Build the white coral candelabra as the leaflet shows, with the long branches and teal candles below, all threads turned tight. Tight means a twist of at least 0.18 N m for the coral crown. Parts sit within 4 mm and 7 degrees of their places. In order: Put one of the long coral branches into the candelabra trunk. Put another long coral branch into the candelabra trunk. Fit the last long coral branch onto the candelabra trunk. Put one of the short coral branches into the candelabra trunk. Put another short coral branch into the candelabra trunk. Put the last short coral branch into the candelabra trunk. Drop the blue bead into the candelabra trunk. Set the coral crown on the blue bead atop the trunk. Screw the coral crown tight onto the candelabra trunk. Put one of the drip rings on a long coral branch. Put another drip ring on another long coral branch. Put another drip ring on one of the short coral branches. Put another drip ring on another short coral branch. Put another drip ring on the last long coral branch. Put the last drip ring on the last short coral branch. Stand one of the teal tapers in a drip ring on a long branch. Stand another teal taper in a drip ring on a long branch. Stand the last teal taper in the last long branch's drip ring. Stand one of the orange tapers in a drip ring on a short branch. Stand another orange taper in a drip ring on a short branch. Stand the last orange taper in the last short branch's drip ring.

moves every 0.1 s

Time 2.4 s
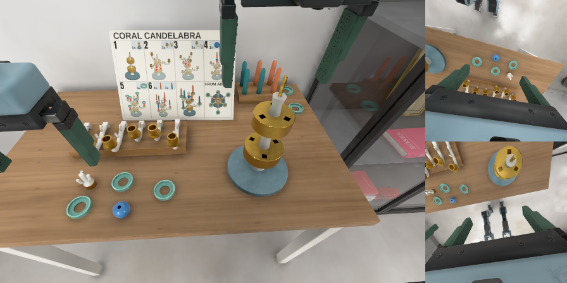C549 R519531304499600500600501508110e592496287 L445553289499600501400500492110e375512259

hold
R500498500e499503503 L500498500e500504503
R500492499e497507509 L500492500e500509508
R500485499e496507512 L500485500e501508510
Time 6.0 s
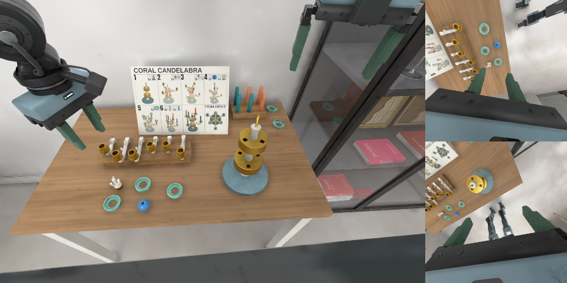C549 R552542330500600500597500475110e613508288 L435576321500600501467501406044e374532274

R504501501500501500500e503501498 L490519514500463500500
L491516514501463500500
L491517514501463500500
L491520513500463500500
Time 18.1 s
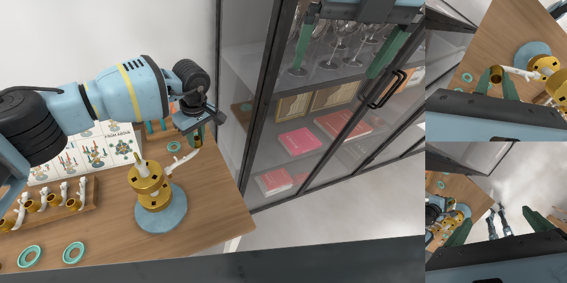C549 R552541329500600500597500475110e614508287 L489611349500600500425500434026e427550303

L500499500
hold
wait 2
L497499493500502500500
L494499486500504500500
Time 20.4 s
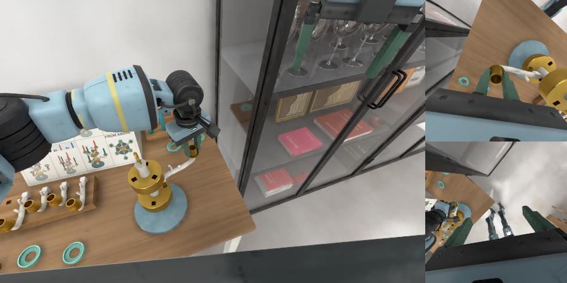C549 R552541329500600501597500475110e614508287 L486614342501600501421501439026e420552302

L500504499
L500506499
L500500500500500500500
hold
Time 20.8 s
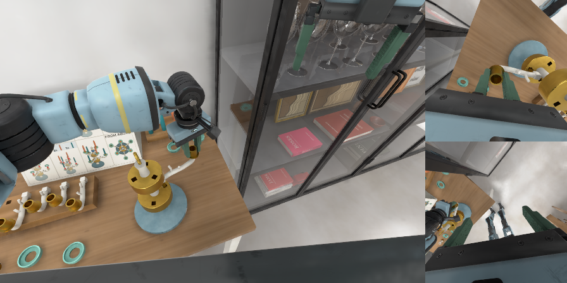C549 R552541329500600500597500475110e614508287 L486614342500600500421500439027e421552302

hold
hold
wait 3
L499499499501500499500
L499497499501500498500
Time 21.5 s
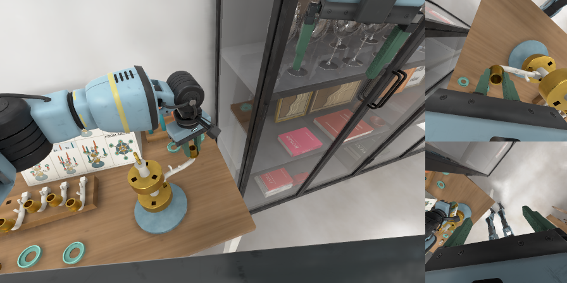C549 R552541329500600500597500475110e614508287 L486614342500600501420501439026e420552302

L499497499
L501498499
L502500500
L502502500
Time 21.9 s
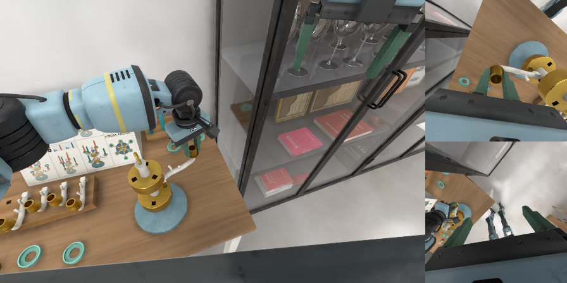C549 R552541329500600500597500475110e614508287 L486614342502600501421502439026e419552302

L500503500
L500503500
L500504500
L500505500
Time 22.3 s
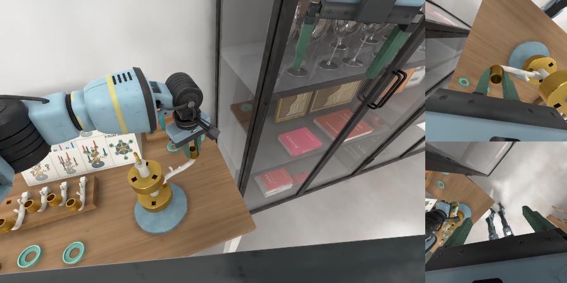C549 R552541329500600500597500475110e614508287 L486615342502600501421502439026e419553302

L500506500
L500506500
L500505500
L500505500
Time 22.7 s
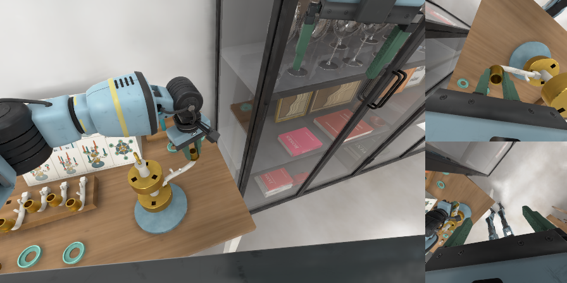C549 R552541329500600500597500475110e614508287 L486618342502600501421502439026e419554301

L500506500
L500506500
L500505500
L500505500
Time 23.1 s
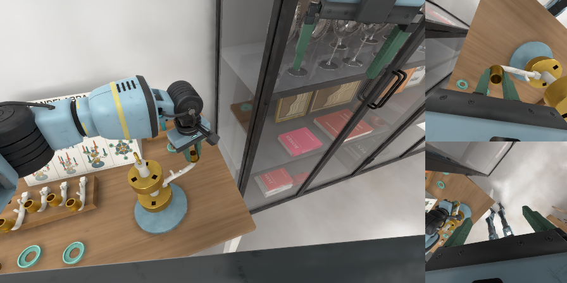C549 R552541329500600500597500475110e614508287 L486620342502600501421502439026e420555301

L500504500
hold
hold
L500501500500500499517
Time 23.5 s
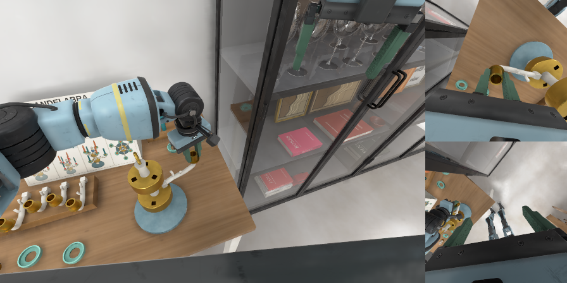C549 R552541329500600500597500475110e613508287 L486621342501600501420501439026e420556301

hold
hold
hold
hold
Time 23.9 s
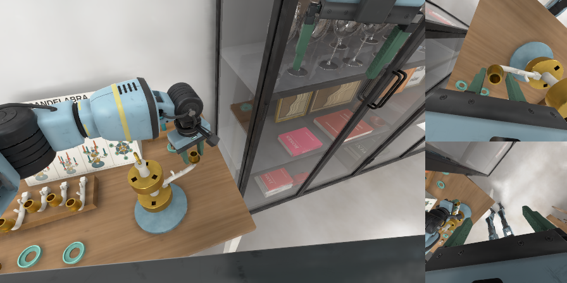C549 R552541329500600500597500475110e614508287 L486621342502600501420502439043e420556301

L500493500
L500485500
L498475501
L495469502500498500500
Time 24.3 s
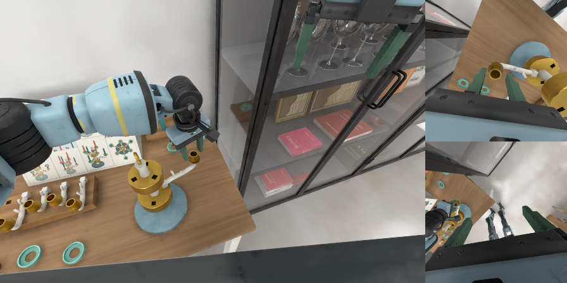C549 R552541329500600500597500475110e614508287 L486615342502600501421502439043e419553301

L480472509500494500500
L461482517500490500500
L446492516499486501500
L440499508499483501500
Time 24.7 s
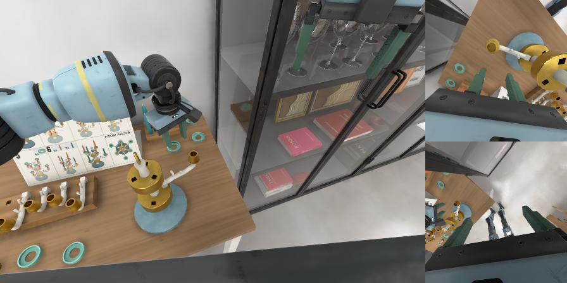C549 R552541329500600500597500475110e614508287 L472607347502600501430502429043e409548299

L441502494499482501500
L444503480500483500500
L454503474500486500500
L464502476499488501500
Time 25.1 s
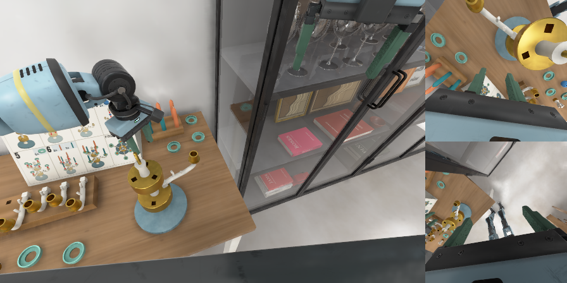C549 R552541329500600500597500475110e614508287 L448608341501600501449502414043e390549289

L476501481499492501500
L484501487499495500500
L491501492500497500500
hold
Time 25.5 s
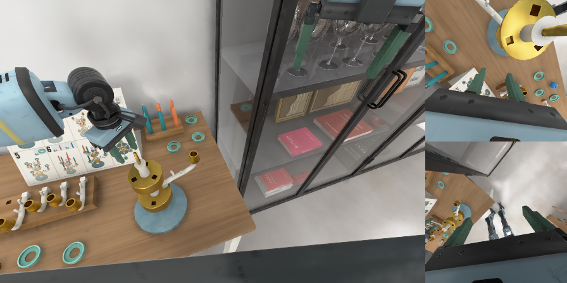C549 R552541329500600500597500475110e614508287 L440608335501600501457501410043e382549283

hold
hold
hold
hold
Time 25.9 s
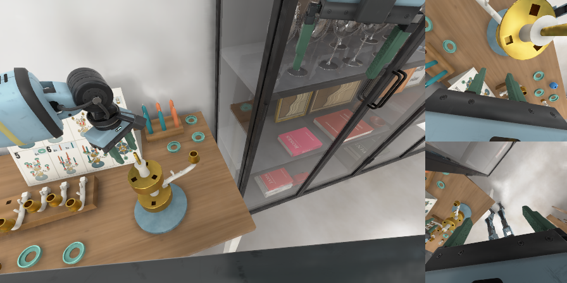C549 R552541329500600500597500475110e614508287 L440608335501600501457501410043e382549283

B501503507
B502510522
B504519540
B505525554
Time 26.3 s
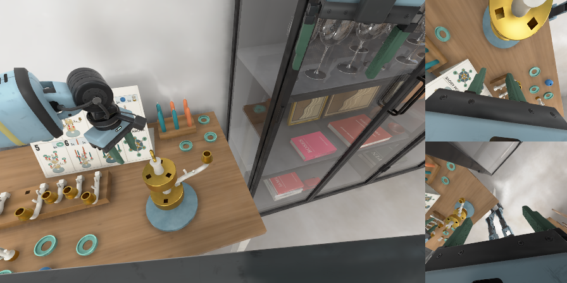C549 R552541329500600501597500475110e615508285 L440608335500600501457501409043e384549285

B506528561
B506528559
B505523549
B503515533
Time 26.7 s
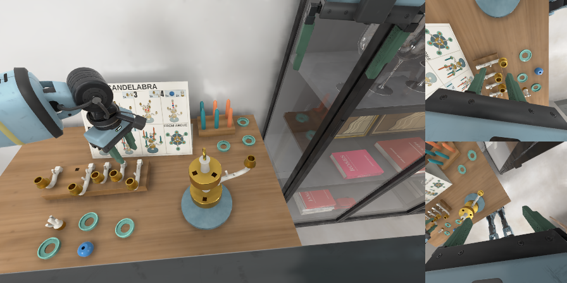C549 R552541329501600500597500475110e616508285 L440608335501600501457501410043e385549284

B501506515
hold
hold
hold
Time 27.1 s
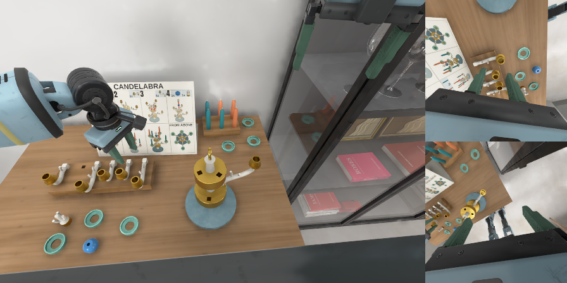C549 R552541329500600500597500475110e613508288 L440608335501600501457501410043e381549283

hold
hold
hold
hold
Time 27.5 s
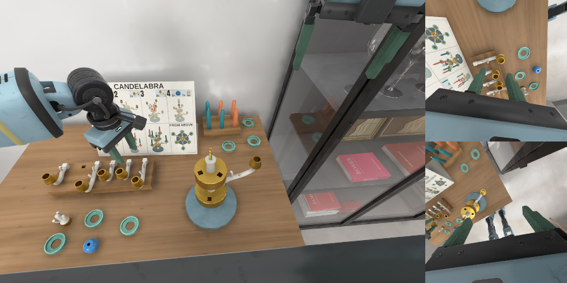C549 R552541329500600500597500475110e614508287 L440608335501600501457501410043e382549283

L491504498500497500500
L479508497500493500500
L465514494500489500500
L455517493501486500500
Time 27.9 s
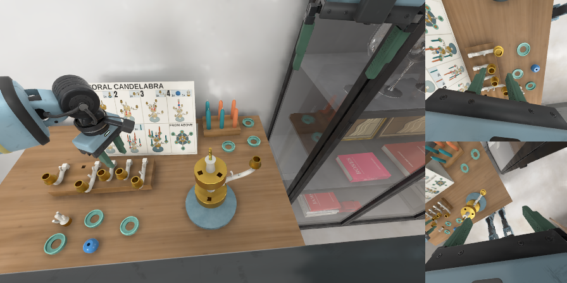C549 R552541329500600500597500475110e614508287 L429613334501600501468501405043e378550278

L447520491501483500500
L444521491501482500500
L443522491501482500500
L446521491501483501500
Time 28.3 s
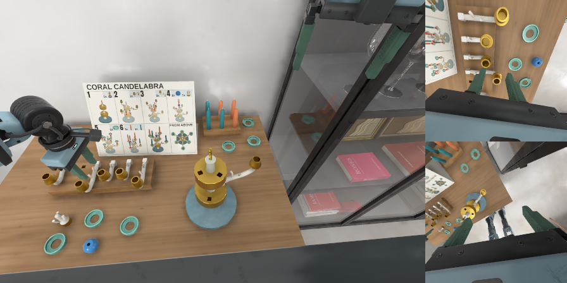C549 R552541329500600500597500475110e614508287 L406622330500600503495503400043e367553265

L457520493501486501500
L469519495500490500500
L482517497500495500500e498501495
L492514499500498500500
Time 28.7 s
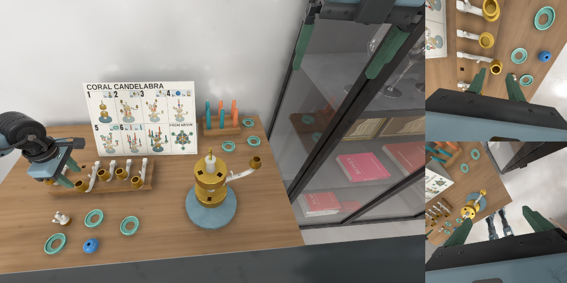C549 R552541330500600501597500475110e614509288 L394630329500600503507503400043e364554258

L499509500
hold
hold
hold
hold
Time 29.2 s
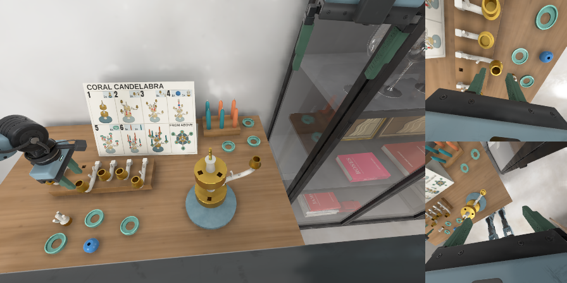C549 R552542330500600500597500475110e614509288 L394631329500600503507503400043e364555259

L499506500
L498514501
L498519500501500501500
L498520500
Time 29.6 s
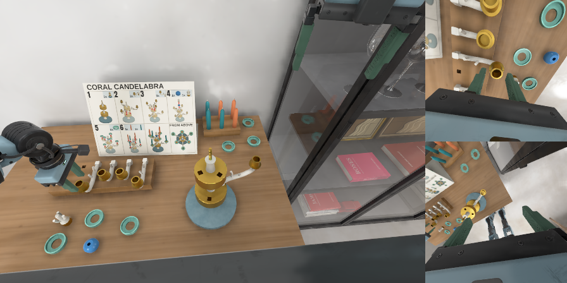C549 R552542330500600500597500475110e614509287 L393637329499600504507504400043e365557259

L500517500500500500500
L500512500
L500506500
hold
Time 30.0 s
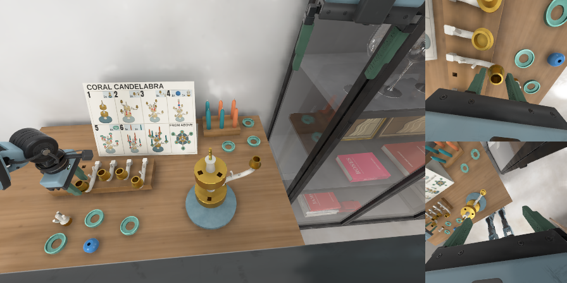C549 R552542330500600501597500475110e614509288 L393642329500600503507503400043e366559260

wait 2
L500500500500500500460
L500500500500500500460
L500500500500500500461
hold
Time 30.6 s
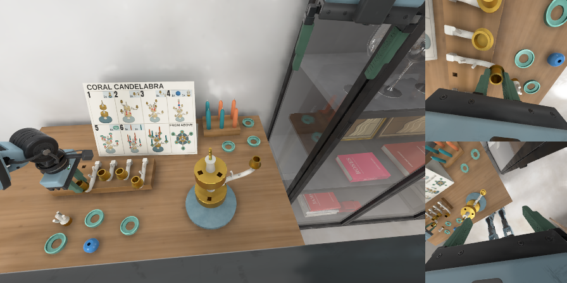C549 R552542330500600500597500475110e614509288 L393642329500600503507503400027e366559260

hold
hold
L500495500
L500486500
L500477500
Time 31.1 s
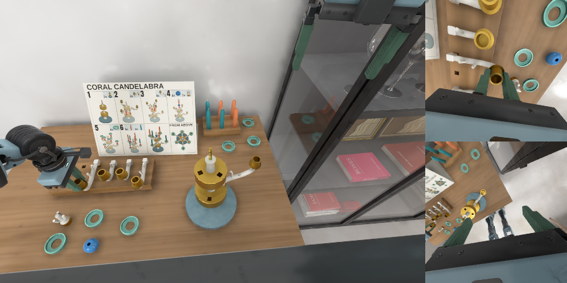C549 R552542330500600500597500475110e614509287 L393638329500600503507503400026e365558259

L501470499500501500500
L507464500500508500500
L515457503500518500500
L523457506499528501500
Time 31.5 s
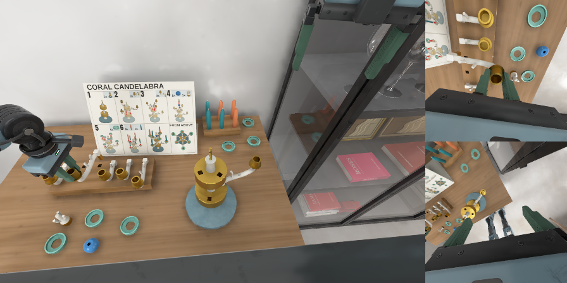C549 R552542330500600500597500475110e614509288 L397621329500600504489503401026e364553258

L529463508499534501500e506486515
L532472508499537501500
L533478508499538500500
L534484508500538500500
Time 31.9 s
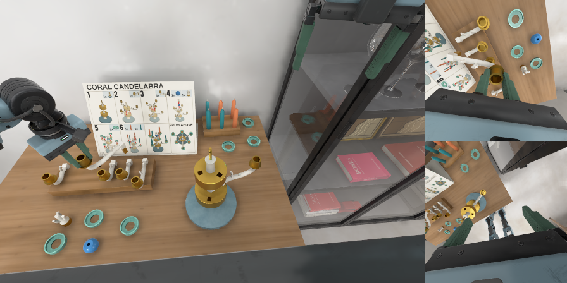C549 R552541329500600500597500475110e614508287 L411610332500600502438502421026e367548265

L536488509500538500500
L538493509499538501500
L539497510499538501500
L540501510500538500500e521498525
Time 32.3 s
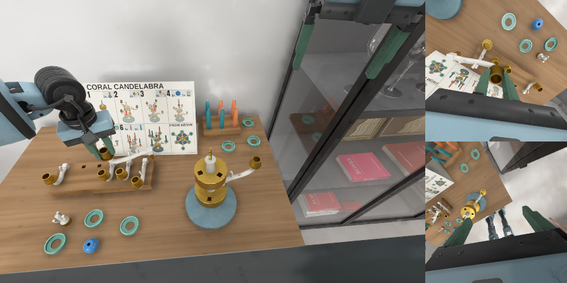C549 R552541329500600500597500475110e614508287 L427607336499600501406500467026e375548276

L540503509500538500500
L541504509500537500500
L542505510500538500500
L543506510500538500500
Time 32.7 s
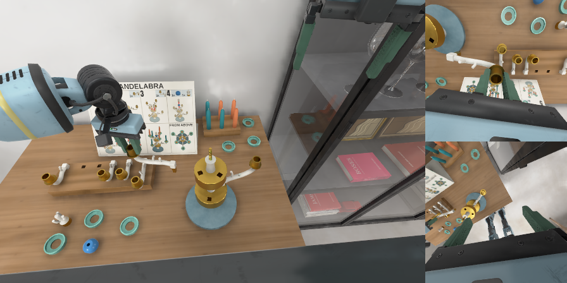C549 R552541329500600501597500475110e614508287 L445609340500600501403499523026e386548286

L547506511500537500500
L547505511500531499500
L543504510500521499500
L534503508500511500500
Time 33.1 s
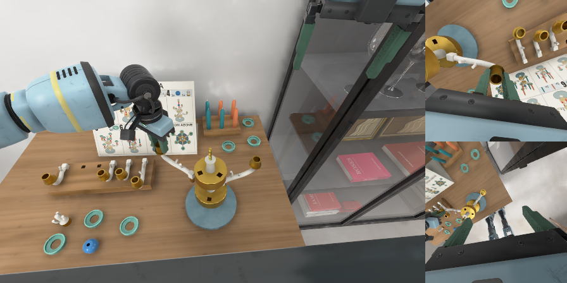C549 R552541329500600500597500475110e614508287 L464611344500600501419500559026e401550295

L525502506500504500500
L514501503500501500500
L506500501
hold
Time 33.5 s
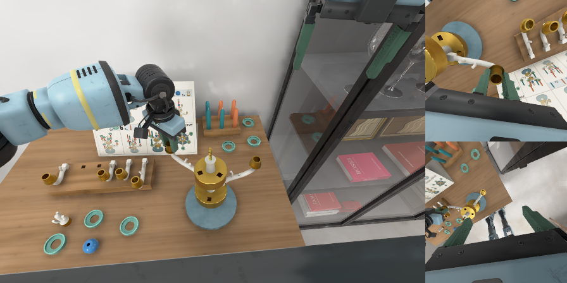C549 R552541329500600500597500475110e614508287 L470612345500600501420499560026e408551298

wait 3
L500500500
L501502500
L502503499
L502504499
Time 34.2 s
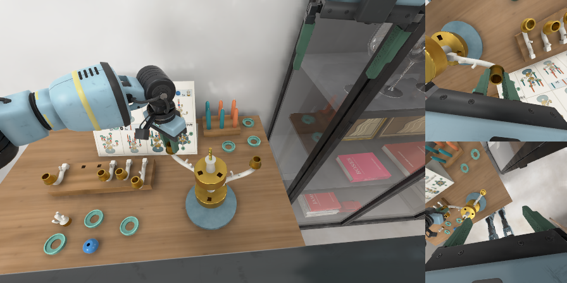C549 R552541329500600500597500475110e614508287 L470612345500600501420499560026e408551298

L501503500
L500503500
L500503500
L500504500
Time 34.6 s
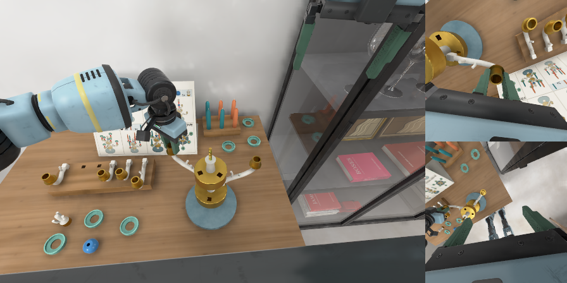C549 R552541329500600500597500475110e614508287 L470614345500600500420500560026e408552298

L500504500
L500505500
L500505500
L500505500
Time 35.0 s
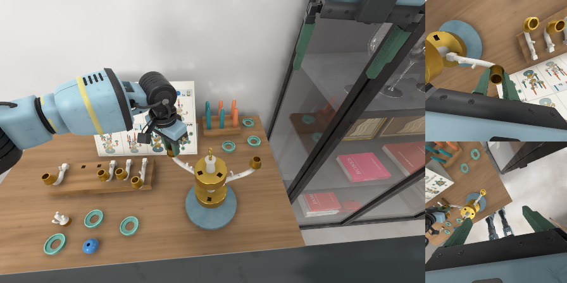C549 R552541329500600500597500475110e614508287 L470616345500600500420500560026e408553298

L500505500
L500505500
L500505500
L500505500
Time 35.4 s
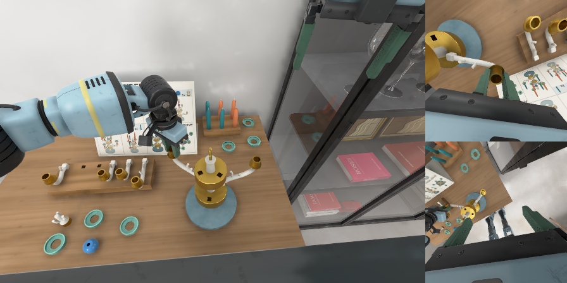C549 R552541329500600500597500475110e614508287 L470618345500600501420500560026e409554298

L500505500
L500505500
L500504500
hold
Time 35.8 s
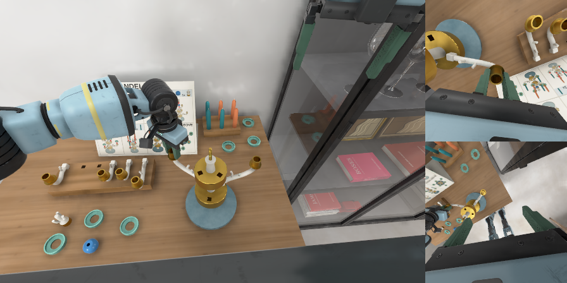C549 R552541329500600500597500475110e614508287 L470620345500600501420500560026e409555298

hold
L500500500
hold
L500500500500500500517
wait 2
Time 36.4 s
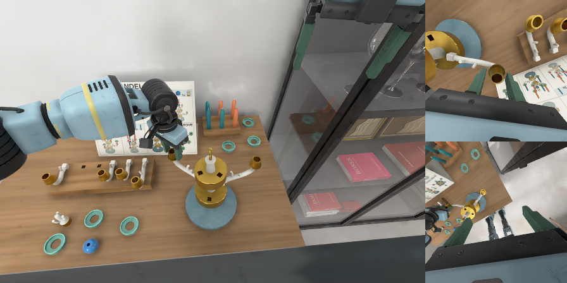C549 R552541329500600500597500475110e614508287 L470620345500600501420500560043e409555298

hold
L500495500
L500486500
L498477500500497500500
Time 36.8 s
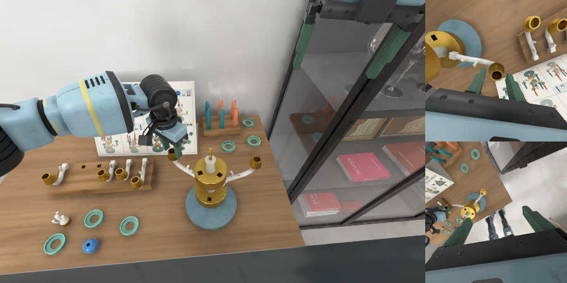C549 R552541329500600500597500475110e614508287 L470618345500600501420500560043e409554298

L495471498500492500500
L490474496500483500500
L484485493500472500500e484490493
L480497492500464500500e481495491
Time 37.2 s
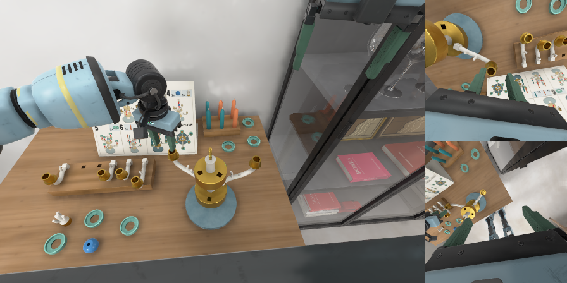C549 R552541329500600501597500475110e614509287 L465608343500600501405499532043e404549297

L479503492500462499500
L479509491500461499500
L479508491500461500500
L479509491500462500500
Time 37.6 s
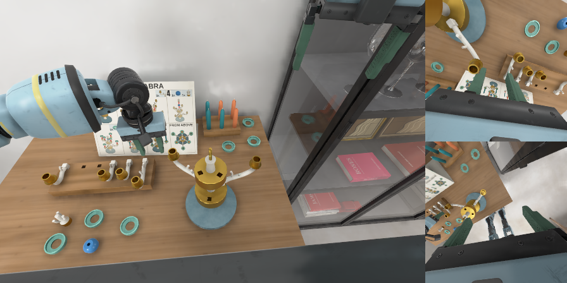C549 R552541329500600500597500475110e614508287 L456611339500600501403500475043e395550292

L480510491500462500500
L481511492500461500500
L481511493501461500500
L482513492501462499500
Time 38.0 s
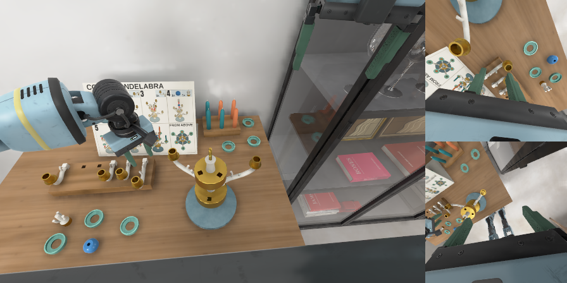C549 R552541329500600500597500475110e614508287 L448616336500600502432502427043e388553287

L483515492500462499500
L484516493500462499500
L485517494500462500500
L487518495500466500500e492506491
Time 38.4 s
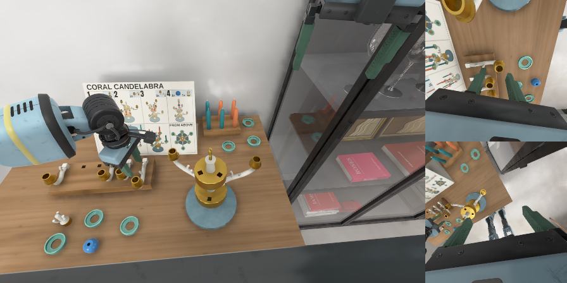C549 R552541329500600500597500475110e614508287 L441623333500600502481502402043e383557282

L489518496501472500500
L492518497501480500500
L496518497500489500500
L498513499500495500500
